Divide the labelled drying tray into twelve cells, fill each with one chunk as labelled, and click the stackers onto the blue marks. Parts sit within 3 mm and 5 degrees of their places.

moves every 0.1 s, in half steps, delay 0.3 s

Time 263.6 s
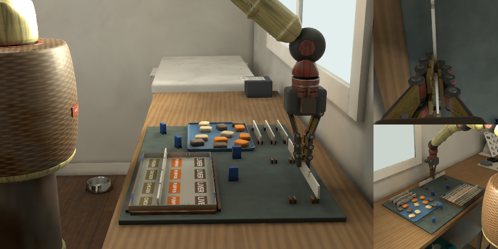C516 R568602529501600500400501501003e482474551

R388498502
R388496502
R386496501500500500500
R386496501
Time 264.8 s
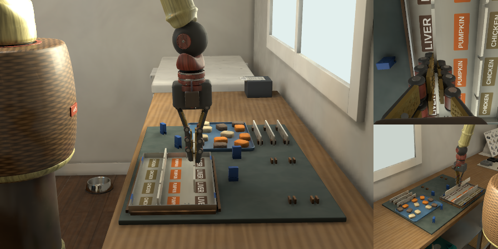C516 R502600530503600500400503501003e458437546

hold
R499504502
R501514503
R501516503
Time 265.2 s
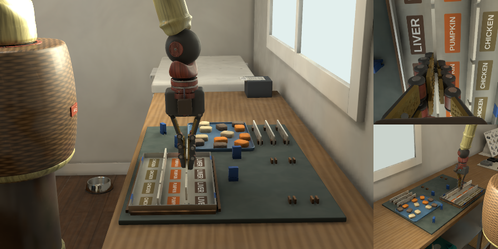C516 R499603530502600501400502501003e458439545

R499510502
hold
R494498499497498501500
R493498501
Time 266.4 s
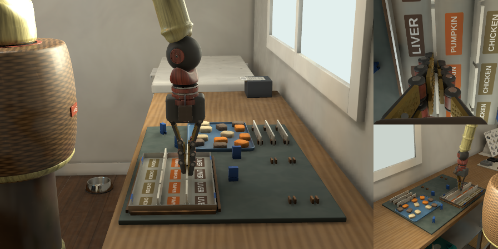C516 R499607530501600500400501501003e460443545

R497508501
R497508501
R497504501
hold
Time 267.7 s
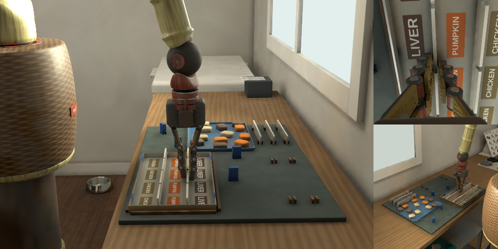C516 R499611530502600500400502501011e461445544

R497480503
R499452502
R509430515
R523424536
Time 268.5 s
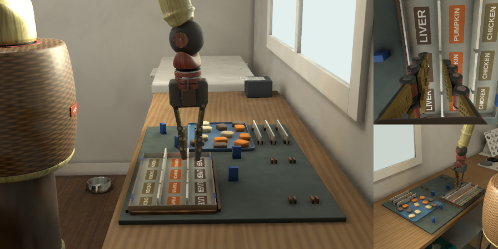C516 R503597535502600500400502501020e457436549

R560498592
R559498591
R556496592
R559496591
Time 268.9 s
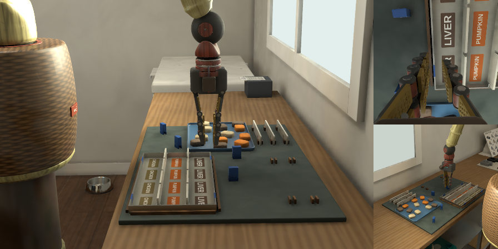C516 R515595554501600499400501501020e462435561

R559496591
R559498591502500501500
R559498589
R558498588
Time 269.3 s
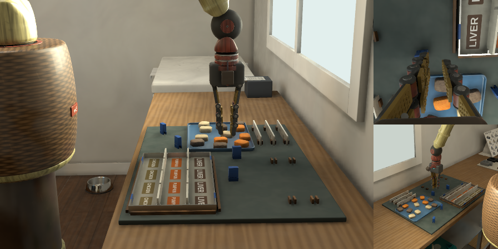C516 R528595574501600500400501501020e467439574

R558496588501500498500
R559496591
R557496590
R558496588
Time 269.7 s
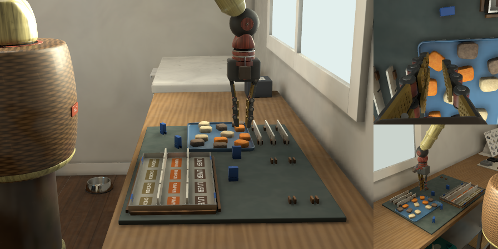C516 R541595594500600500400500501020e472446586

R558496586
R558498588
R551504579
R536512557
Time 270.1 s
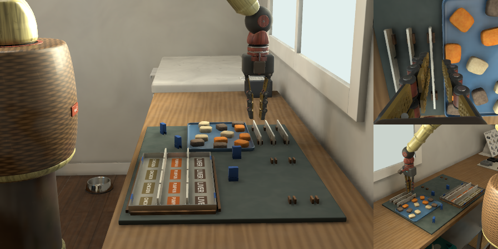C516 R554595613500600500400500501020e476455597

R519512532
R506502511
hold
hold
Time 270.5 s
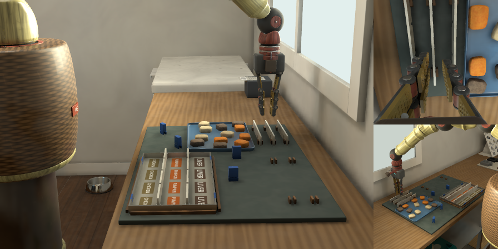C516 R565597629500600500400500501020e480467605

hold
hold
hold
R500498496
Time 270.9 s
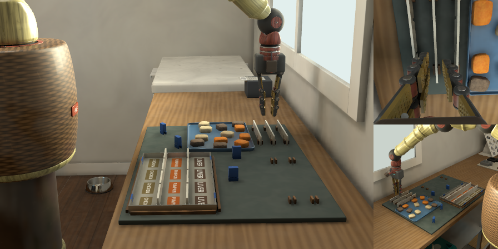C516 R565597629501600500400501501020e480469606

hold
hold
hold
R496506479
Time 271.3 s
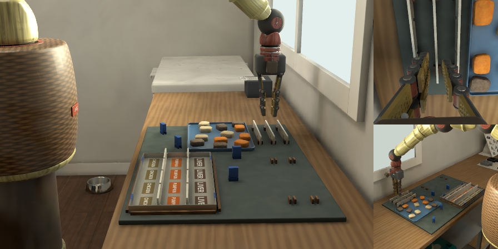C516 R565598629501600500400501501020e480469606

R493520460
R492540453
R495548461
R497544477
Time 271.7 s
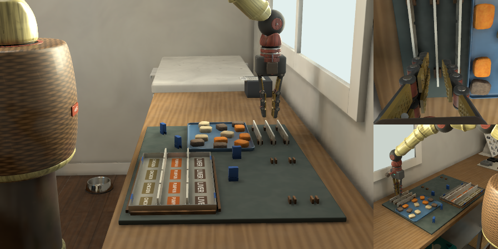C516 R565599627501600500400501501020e480470605

R497528492500500500480
R496512498
R496502498
hold
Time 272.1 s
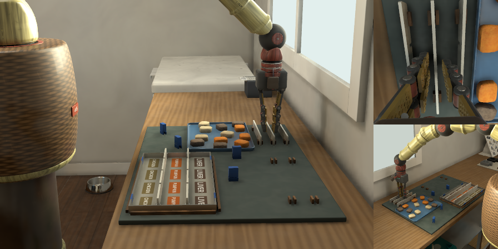C516 R565609620500600500400500501020e482476601

hold
hold
hold
hold
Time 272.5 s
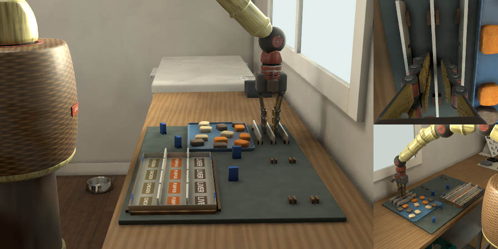C516 R565610620500600500400500501014e482478602

hold
hold
R496496498
R494494498
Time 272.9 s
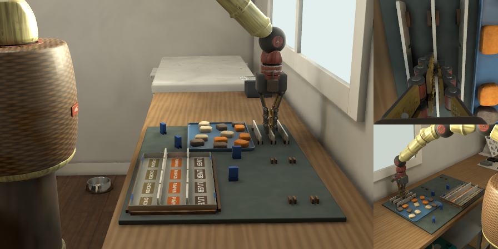C516 R565610620500600500400500501004e482478601

hold
hold
hold
R496472498
R493446495
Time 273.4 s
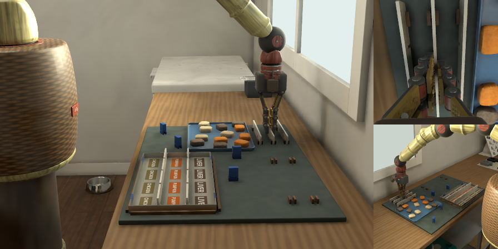C516 R565610620501600500400501501003e482477601

R483430475500510500500
R467434451500520500500
R450458424500528500500
R441482411499534502500
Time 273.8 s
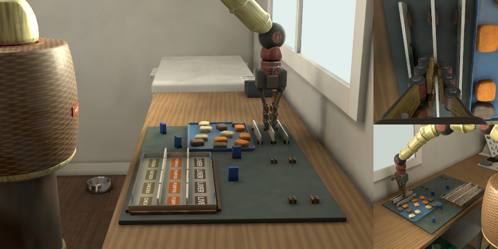C516 R565605620501600500400501501003e481472601

R437498405499538502500
R438498406500540500500
R436496407500540500500
R436494407499538502500
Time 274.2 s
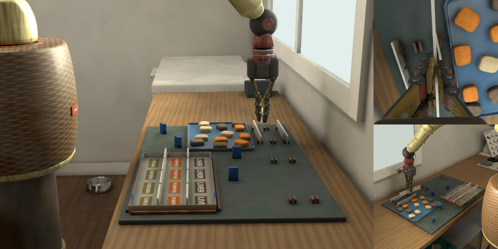C516 R555597606501600500402501520003e477457593

R436494407499538502500
R437496405497538501500
R437498405498538499500
R437498405500538500500
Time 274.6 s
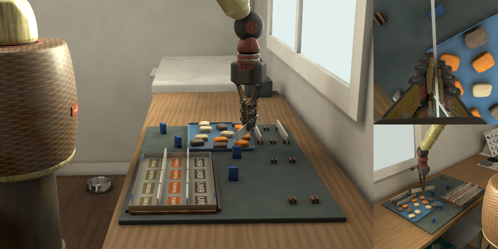C516 R542597586501600500412501548003e473448582

R437496405499538502500
R437496405499540502500
R436496407497540501500
R436496407498538499500
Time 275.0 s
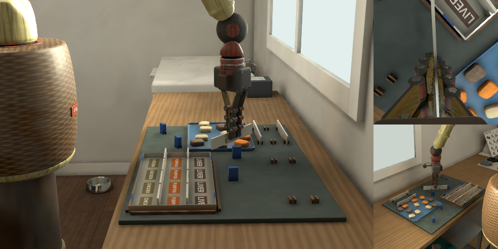C516 R529597566502600500429501571003e468442570

R437496405498538499500
R436498407499538502500
R438496408499538502500
R438496408497538501500
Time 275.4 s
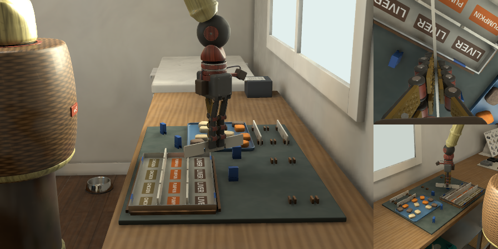C516 R516597545502600500452501588003e463438558

R438498408497538501500
R439500410497536501500
R450506428498528499500
R465510450498518499500
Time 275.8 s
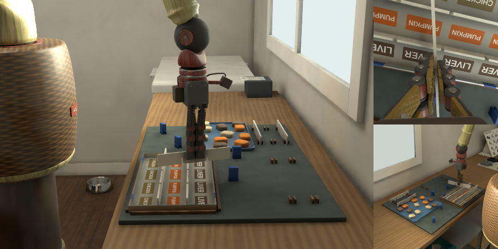C516 R502597525501600499479501598003e456436544

R482508477
R494500493499502502500
hold
hold
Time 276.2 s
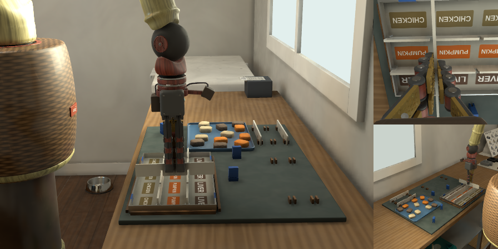C516 R491599509501600499500501600003e451436534

hold
hold
R498498504
hold
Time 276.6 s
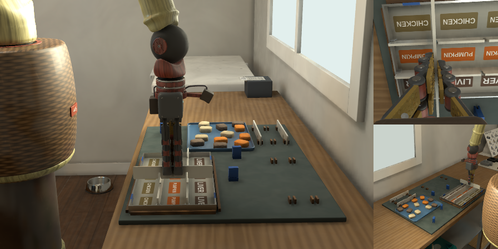C516 R491599508500600499501501600003e451437533

hold
R498496504
hold
hold
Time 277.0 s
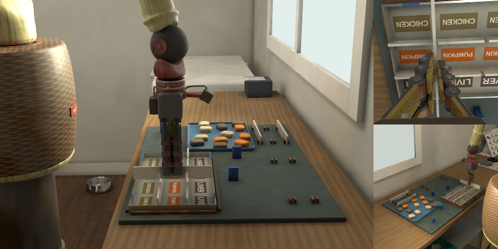C516 R491599508500600499501501600003e451437533

R501518503
R501538503
R500538504
R501526503
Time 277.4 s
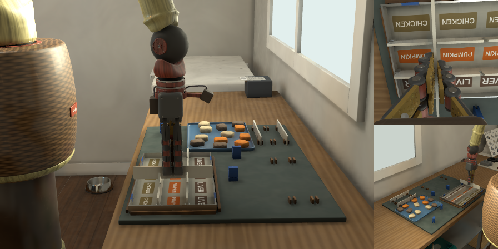C516 R491599509501600499501501600003e451437533

R497520503
R497518501
hold
R499500502
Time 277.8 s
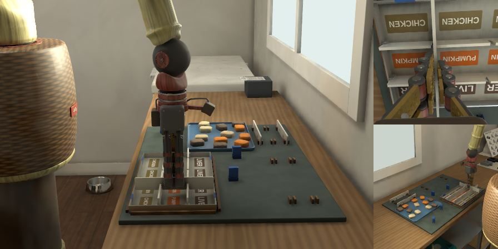C516 R492607509500600499501501600003e454443532

hold
hold
R497498503498500499514
hold
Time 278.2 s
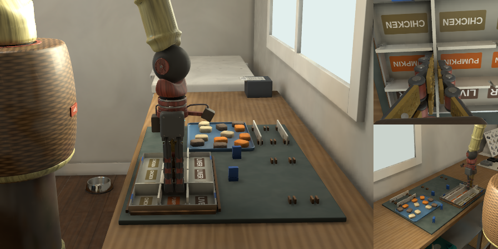C516 R492610509500600499501501600003e455446531

hold
R499498502501500498500
hold
hold
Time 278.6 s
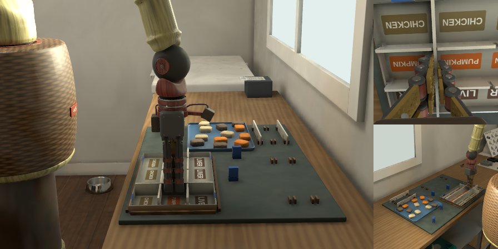C516 R492610509500600498501502600003e455446532

hold
hold
R497480501500498500500
R499450502
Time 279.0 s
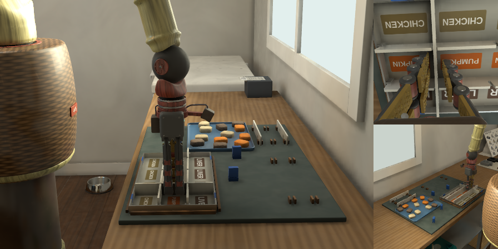C516 R492610509501600499501501600020e455446531

R509430519500490500500
R521426546500476500500
R535446574500466500500
R547472592500464500500
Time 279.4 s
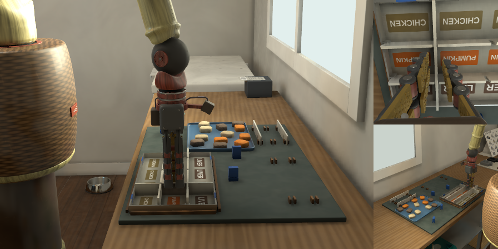C516 R492604509501600498500502600020e453442532

R550494600501462503500
R552498601502462501500
R553498599502462501500
R550496600501464498500
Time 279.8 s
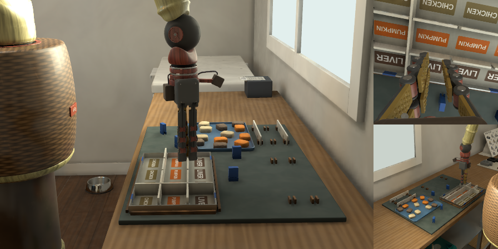C516 R500595525501600498476502597020e454434543

R549496602501464498500
R549498602503462499500
R550498600502462501500
R551498598502464501500
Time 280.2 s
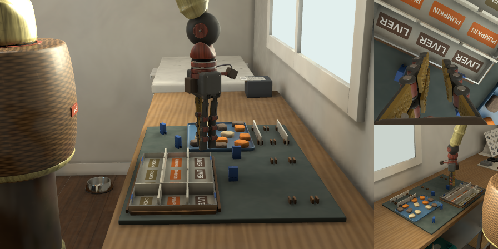C516 R512595547501600498450502587020e460435557

R553498599503464499500
R551498598503462499500
R551496598503462499500
R551498598503464499500
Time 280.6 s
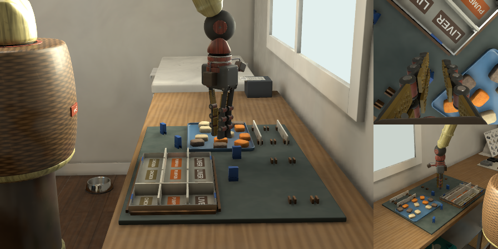C516 R523595568500600499428501570020e465438571

R551498598503464499500
R549498598500462500500
R550496596500462500500
R550496596503464499500
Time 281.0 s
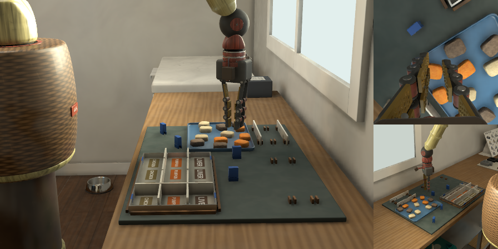C516 R534595590501600499412501548020e469443584

R550498596503464499500
R550498596503464499500
R543504586501468498500
R533510565501478498500
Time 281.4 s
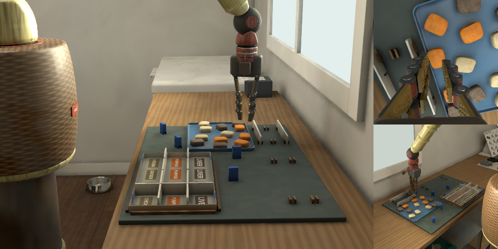C516 R546595612500600499402500522020e473450596

R517512536503490499500
R506504511503496499500
hold
R497494497
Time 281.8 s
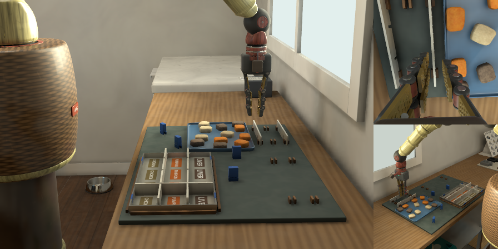C516 R554597629500600499400500501020e476460606

hold
hold
hold
R500498496
